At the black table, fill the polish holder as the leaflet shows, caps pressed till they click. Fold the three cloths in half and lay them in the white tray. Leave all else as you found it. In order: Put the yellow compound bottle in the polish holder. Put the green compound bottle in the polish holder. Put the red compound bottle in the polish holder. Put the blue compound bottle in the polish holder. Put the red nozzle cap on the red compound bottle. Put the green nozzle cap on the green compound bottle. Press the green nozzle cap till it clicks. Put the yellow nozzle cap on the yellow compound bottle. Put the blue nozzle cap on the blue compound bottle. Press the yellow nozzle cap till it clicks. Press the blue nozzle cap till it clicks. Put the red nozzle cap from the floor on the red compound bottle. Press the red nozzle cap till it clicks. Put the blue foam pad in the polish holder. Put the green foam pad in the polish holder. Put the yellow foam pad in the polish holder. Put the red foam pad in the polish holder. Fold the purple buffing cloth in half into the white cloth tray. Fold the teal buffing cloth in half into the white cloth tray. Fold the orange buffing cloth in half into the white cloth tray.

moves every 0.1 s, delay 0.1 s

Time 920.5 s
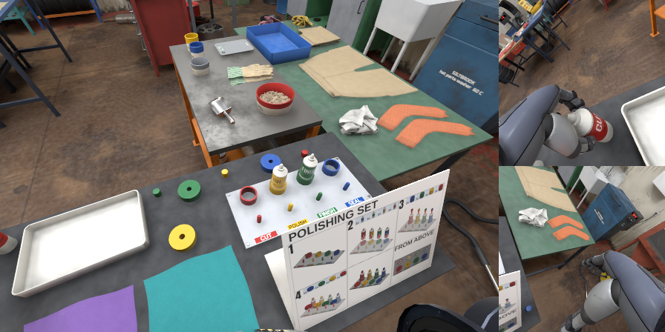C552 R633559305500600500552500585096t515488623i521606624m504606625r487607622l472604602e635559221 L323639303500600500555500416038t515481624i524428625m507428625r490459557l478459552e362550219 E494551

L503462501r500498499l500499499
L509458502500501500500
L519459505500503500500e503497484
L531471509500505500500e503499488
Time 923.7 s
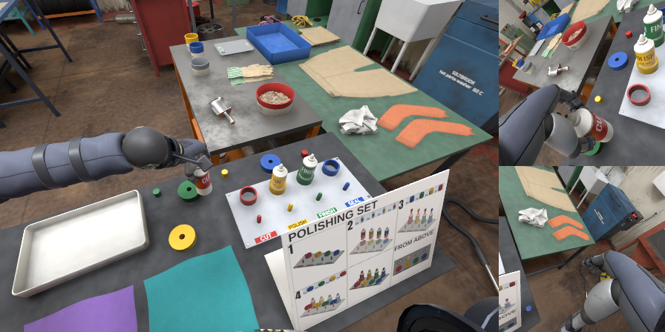C552 R633560305500600500552500585096t515488623i521606624m504606625r487607622l472604602e635559221 L469618339499600500467500406038t515481624i523428625m507428625r490457556l478458551e383564285 E494551

L549499507500510500500
L549501507500510499500e536502526
L546505507501509499500e536501523
L535515505501507500500e529509515
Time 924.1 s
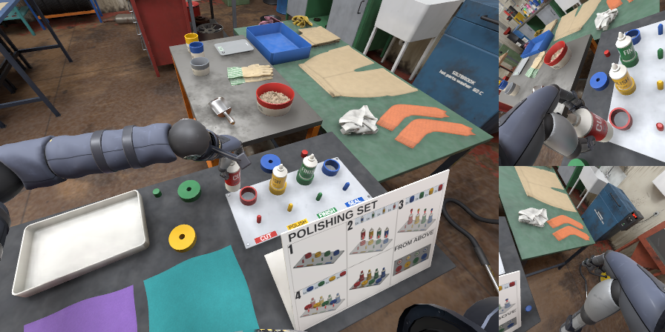C552 R633560305500600500552500585096t515488623i521606624m504606625r487607622l472604602e635559221 L490618343500600500453499412038t515481624i523428625m507428625r490457556l478458551e398566297 E494551

L523524503500505500500e520515507
L511525501e509515501
L502520500e504511499
L499511499
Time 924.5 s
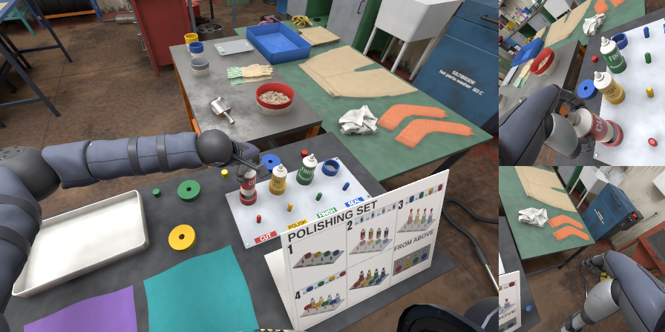C552 R633560305500600500552500585096t515488623i521606624m504606625r487607622l472604602e635559221 L499628344499600500448499415038t515481624i523428625m507428625r490457556l478458551e408571302 E494551

hold
hold
hold
hold
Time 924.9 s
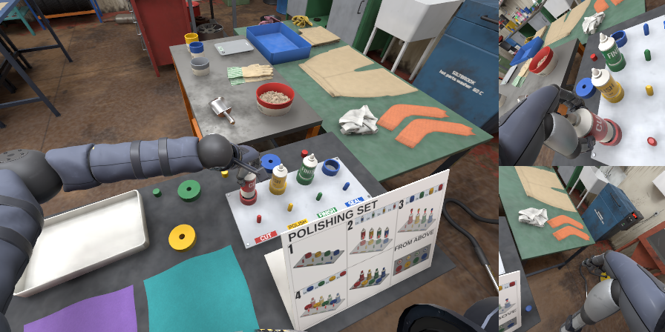C552 R633559305500600500552500585096t515488623i521606624m504606625r487607622l472604602e635559221 L499629344499600500448500414038t515481624i523428625m507428625r490457556l478458551e408572301 E494551

L500501498500500499500
L500502497
L500503498
L501504499
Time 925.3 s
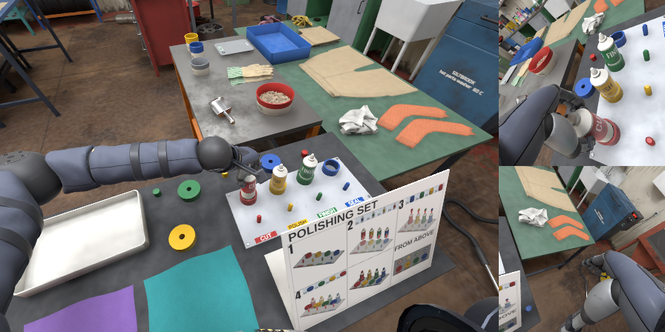C552 R633559305500600500552500585096t515488623i521606624m504606625r487607622l472604602e635559221 L499630343500600500448500415038t515481624i523428625m507428625r490457556l478458551e408573301 E494551

L501505500
L500505500
L499506499
L499506499
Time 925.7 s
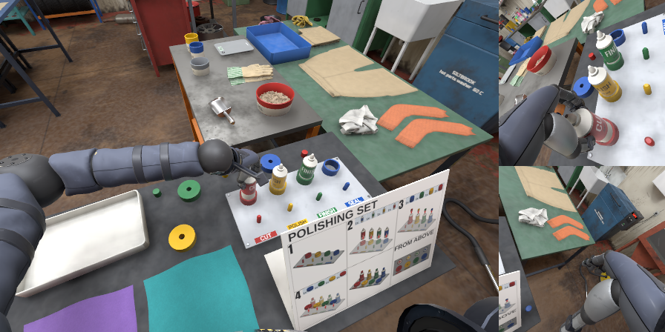C552 R633559305500600500552500585096t515488623i521606624m504606625r487607622l472604602e635559221 L499633343500600500448500415038t515481624i523428625m507428625r490457556l478458551e408574301 E494551

L500505500
L500505500
L500505500
L500505500
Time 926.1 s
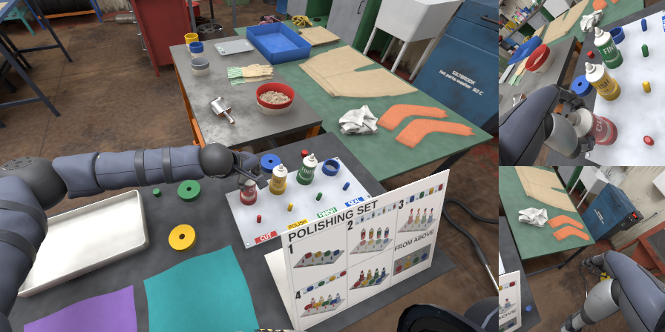C552 R633559305500600500552500585096t515488623i521606624m504606625r487607622l472604602e635559221 L499635343500600500448500415038t515481624i523428625m507428625r490457556l478458551e408576300 E494551

L500505500
L500505499
L500505499
L500504500
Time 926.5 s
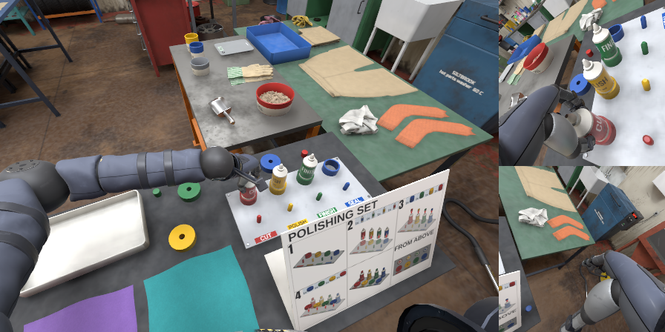C552 R633559305500600500552500585096t515488623i521606624m504606625r487607622l472604602e635559221 L499638343500600500448500415038t515481624i523428625m507428625r490457556l478458551e409577300 E494551

hold
hold
L500501500t502481496i499510498m499510498
Lt501491499i500505499m499505499
Lt500501500i500499500m501500500
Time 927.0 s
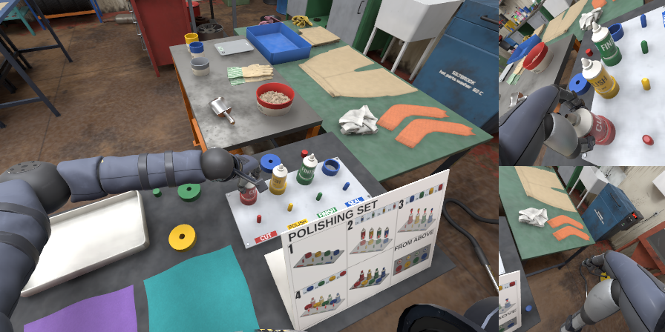C552 R633559305500600500552500585096t515488623i521606624m504606625r487607622l472604602e635559221 L499638343500600500448500414038t515481624i523428625m507428625r490457556l478458551e409578300 E494551

Lt500502500i500498500m501498500
Lt500502500i500497500m501497500
Lt500503500i500496500m500496500
Lt500509500i500491500m500489500r500501502l500501501
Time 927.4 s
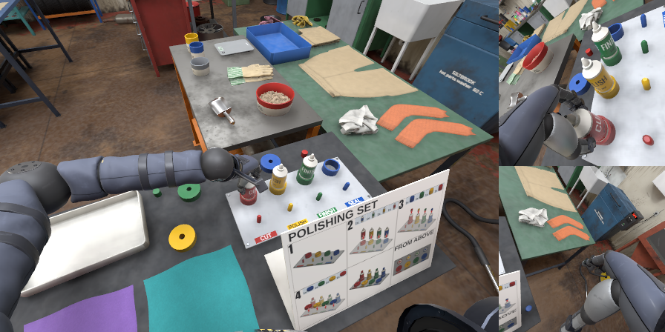C552 R633559305500600500552500585096t515488623i521606624m504606625r487607622l472604602e635559221 L499639343500600500448500415043t514484624i524426625m507426625r490457556l478458551e409578300 E494551

Lt500511500i500487500m499486500r500502506l501502505
Lr500501504l500502504
Lr500503504l501502504
Lt501501500m500499500r500502504l501501504
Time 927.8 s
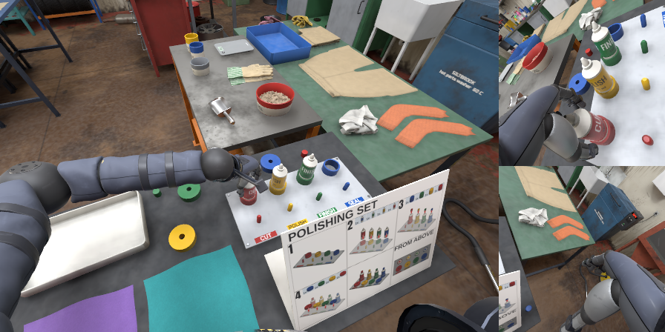C552 R633559305500600500552500585096t515488623i521606624m504606625r487607622l472604602e635559221 L499639343500600500448500415066t514494624i524413625m506412626r490459560l478460554e409578300 E494551

Ll501500504
hold
Lr500500502
Ll500500501
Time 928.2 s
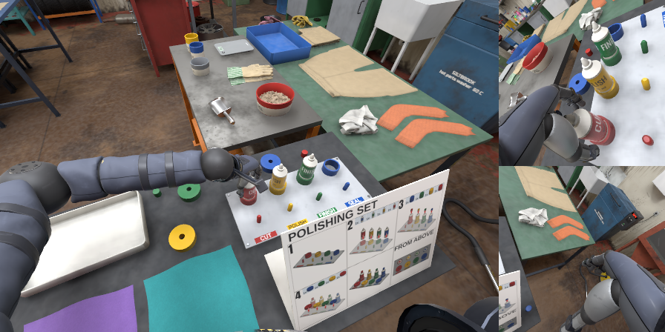C552 R633559305500600500552500585096t515488623i521606624m504606625r487607622l472604602e635559221 L499639343500600500448500415069t515495624i524412625m506411625r490461565l479461559e409578300 E494551

Lr500499501
Lr500499501
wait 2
L499491499
L499481499
L500470500e497482505
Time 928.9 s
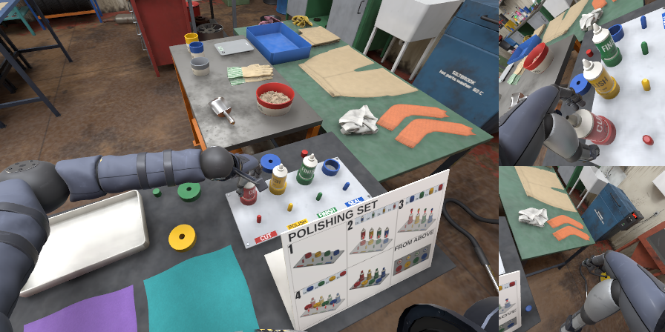C552 R633559305500600500552500585096t515488623i521606624m504606625r487607622l472604602e635559221 L499636343500600500448500414069t515495624i524412625m506411625r490460566l479461560e409578300 E494551

L500463500e497477506
L499455499e495474505
L495453498500499500500e493474503
L482459495500496500500
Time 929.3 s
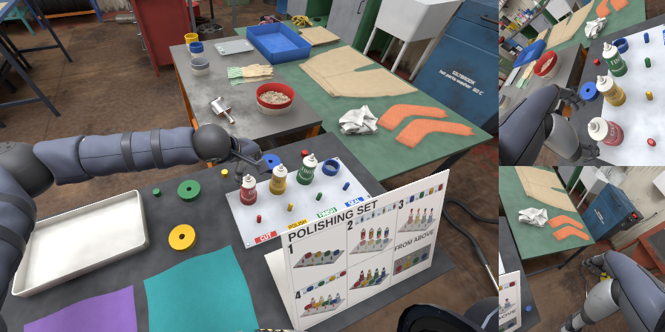C552 R633559305500600500552500585096t515488623i521606624m504606625r487607622l472604602e635559221 L499619343501600500448500414069t515495624i524411625m506411625r490460566l479461560e407569302 E494551

L467469492500493500500
L457484490500490500500
L451495489500489500500
L450501488499489500500e463496471
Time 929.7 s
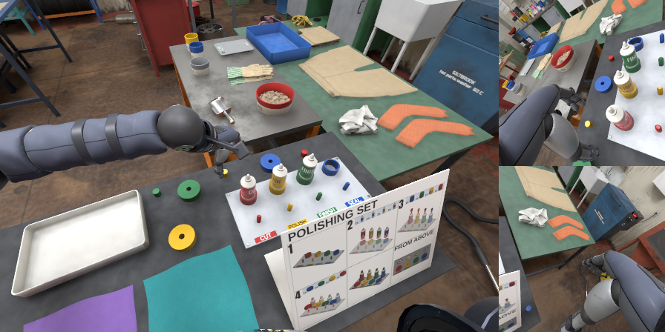C552 R633559305500600500552500585096t515488623i521606624m504606625r487607622l472604602e635559222 L484608340500600501459501409069t515495624i524411625m506411625r490460566l479461560e397561297 E494551

L450501488499489500500
L451501488500489500500
L451501488500488500500
L450501489500488501500
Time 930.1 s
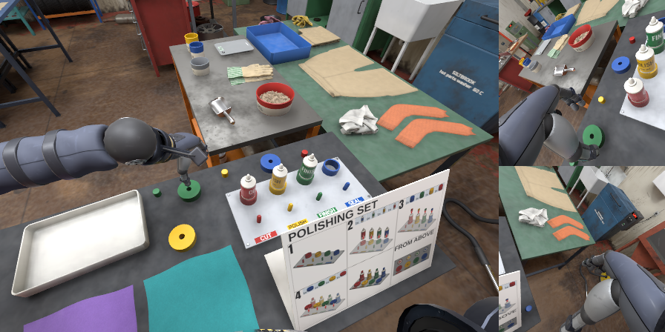C552 R633559305500600500552500585096t515488623i521606624m504606625r487607622l472604602e635559221 L462608334501600501475501403069t515495624i524411625m506411625r490460566l479461560e381561283 E494551

L450501489499489501500e473493460
L450501488499489500500e477492458
L451500488500489500500e479492456
L451500488500489500500e483493456
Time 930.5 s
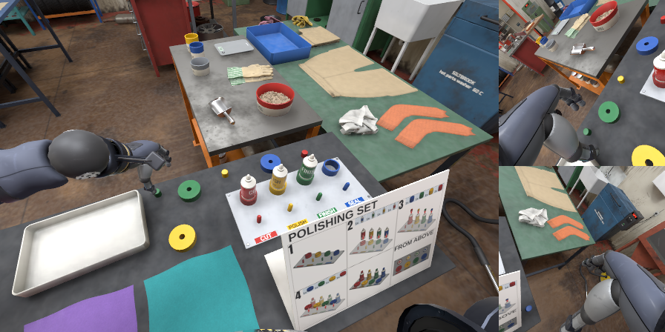C552 R633560305500600500552500585096t515488623i521606624m504606625r487607622l472604602e635559221 L441609329501600500492500400069t515495624i524411625m506411625r490460566l479461560e369559265 E494551

L450501488500489500500e486491456
L450501489500488500500
L450501489500488501500
L451501488499489501500
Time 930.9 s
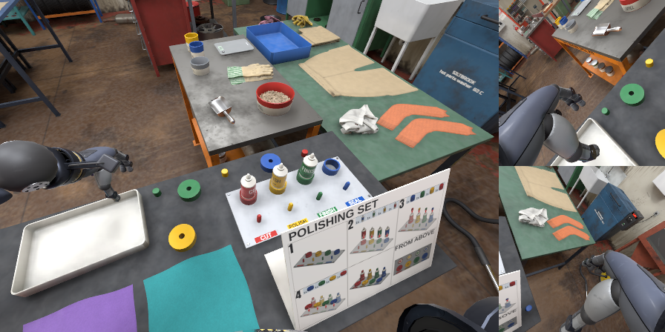C552 R633559305500600500552500585096t515488623i521606624m504606625r487607622l472604602e635559222 L419608324501600501509501400069t515495624i524411625m506411625r490460566l479461560e363554245 E494551

L451501488499489500500
L450500488500489500500
L450500487500489500500
L451501486500488500500
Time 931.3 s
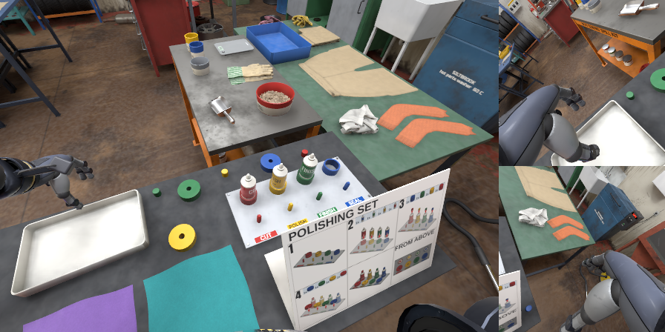C552 R633559305500600500552500585096t515488623i521606624m504606625r487607622l472604602e635559222 L397609319500600500526500403069t515495624i524411625m506411625r490460566l479461560e361552228 E494551

L452501484500488500500
L452500483500489501500
L452500482500489501500
L453500481500489500500
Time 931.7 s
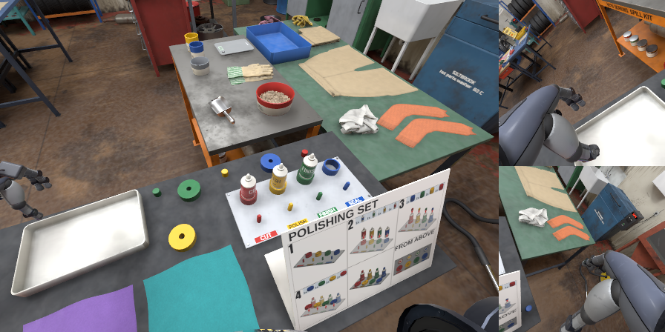C552 R633559305500600500552500585096t515488623i521606624m504606625r487607622l472604602e635559222 L376609312500600500542500409069t515495624i524411625m506411625r490460566l479461560e363548214 E494551

L453500481500489500500
L453500481500489500500
L453500481500489500500
L452500481500489500500e504500488
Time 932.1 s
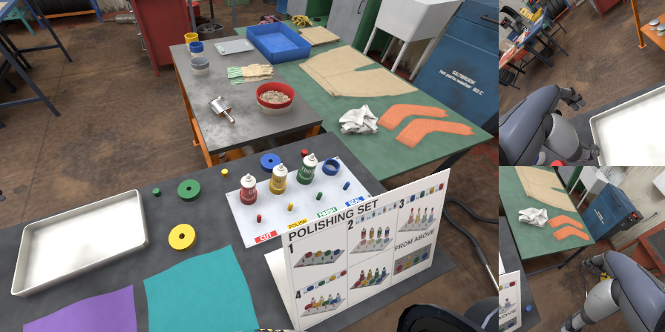C552 R633559305500600500552500585096t515488623i521606624m504606625r487607622l472604602e635559222 L356609303501600501556500417069t515495624i524411625m506411625r490460566l479461560e365545204 E494551

L452500481500489500500
L453501482500490500500
L453501481499489501500
L453500481500489501500
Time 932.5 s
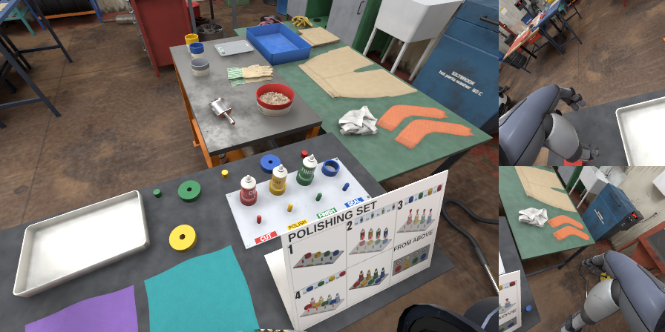C552 R633560305500600500552500585096t515488623i521606624m504606625r487607622l472604602e635559221 L335611295501600500569500427069t515495624i524411625m506411625r490460566l479461560e367546200 E494551

L453500481500489500500
L453500481500489500500
L453500482500489501500e498504505
L452500482500489501500e497505508
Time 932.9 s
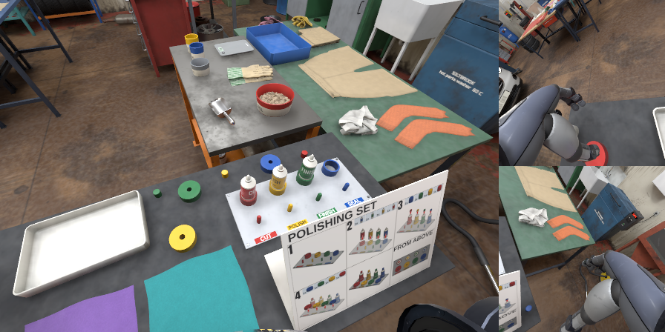C552 R633560305500600500552500585096t515488623i521606624m504606625r487607622l472604602e635559221 L315611287501600501580500440069t515495624i524411625m506411625r490460566l479461560e367545200 E494551

L452500481500489500500e496506510
L453499481500489500500
L453500481500489501500
L453502481499489501500
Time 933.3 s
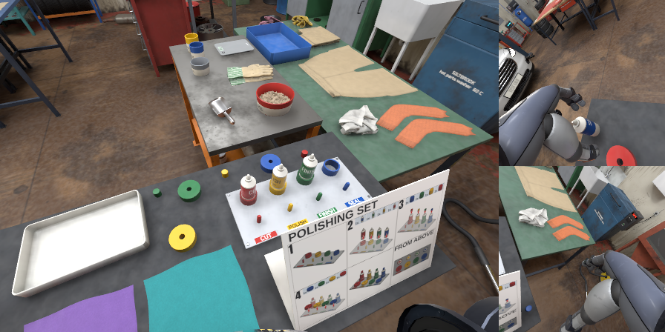C552 R633559305500600500552500585096t515488623i521606624m504606625r487607622l472604602e635559221 L294610278501600501589499454069t515495624i524411625m506411625r490460566l479461560e365547204 E494551

L455504482499490501500
L464514486500492501500
L475523491500494501500
L487525495
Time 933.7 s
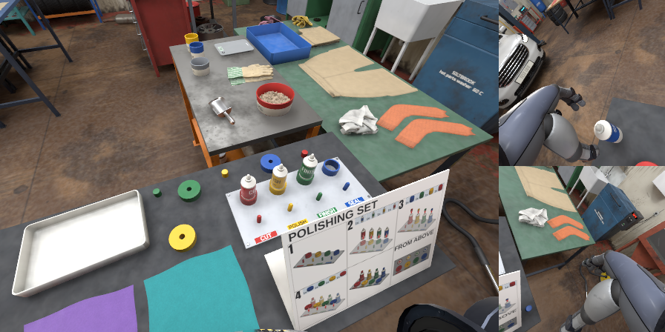C552 R633559305500600500552500585096t515488623i521606624m504606625r487607622l472604602e635559221 L277614271501600501594500466069t515495624i524411625m506411625r490460566l479461560e363549214 E494551

L496520498
L500511500
L501504500
L500500500500499500500
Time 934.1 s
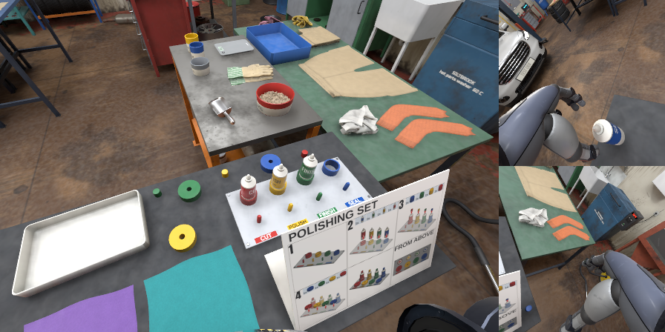C552 R633559305500600500552500585096t515488623i521606624m504606625r487607622l472604602e635559221 L275621271500600500595500468069t515495624i524411625m506411625r490460566l479461560e362551220 E494551

hold
L500500500
hold
L501503500
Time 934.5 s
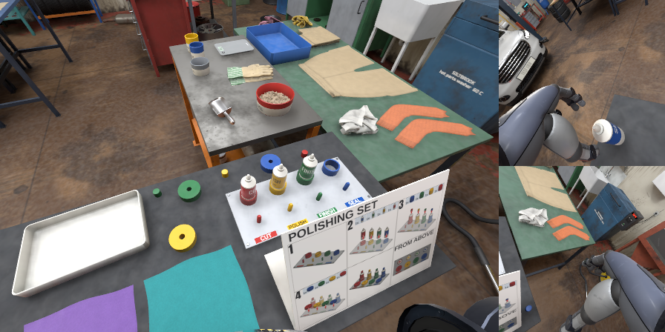C552 R633559305500600500552500585096t515488623i521606624m504606625r487607622l472604602e635559221 L275622271500600500595500468069t515495624i524411625m506411625r490460566l479461560e362551220 E494551

L502507500
L502512501
L502515501
L501518501
